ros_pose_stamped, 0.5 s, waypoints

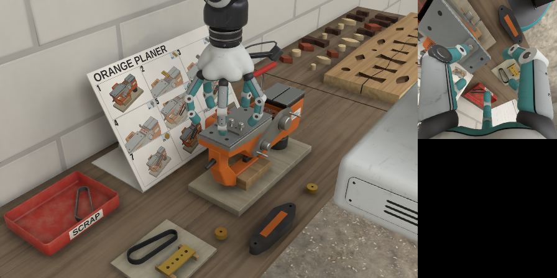R 473 38 245, 0 -1 -100, 5 100 -1, 102, tips 0 -63 147, 53 -17 147, 32 45 147, -34 46 147, -53 -17 147. Base. Camera -1 673 698, 53 -65 -54, -78 -63 0
pose: {position: {x: 0.4726, y: 0.0377, z: 0.2454}, orientation: {x: -0.027, y: -1.000, z: 0.006, w: 0.002}}
gripper: {position: 0.1017}
thumb: {thumb_x: 0.0000, thumb_y: -0.0634, thumb_z: 0.1470}
index: {index_x: 0.0531, index_y: -0.0170, index_z: 0.1468}
middle: {middle_x: 0.0325, middle_y: 0.0453, middle_z: 0.1468}
ring: {ring_x: -0.0340, ring_y: 0.0463, ring_z: 0.1470}
little: {little_x: -0.0527, little_y: -0.0171, little_z: 0.1467}
base: {forward: 0.0000, left: 0.0000, turn_left: 0.000}

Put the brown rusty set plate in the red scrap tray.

pose: {position: {x: 0.4532, y: 0.0678, z: 0.2093}, orientation: {x: -0.037, y: -0.999, z: 0.002, w: 0.002}}
gripper: {position: 0.0624}
thumb: {thumb_x: 0.0000, thumb_y: -0.0453, thumb_z: 0.1470}
index: {index_x: 0.0325, index_y: -0.0103, index_z: 0.1469}
middle: {middle_x: 0.0193, middle_y: 0.0266, middle_z: 0.1469}
ring: {ring_x: -0.0209, ring_y: 0.0284, ring_z: 0.1471}
little: {little_x: -0.0312, little_y: -0.0099, little_z: 0.1468}
base: {forward: 0.0000, left: 0.0001, turn_left: 0.000}
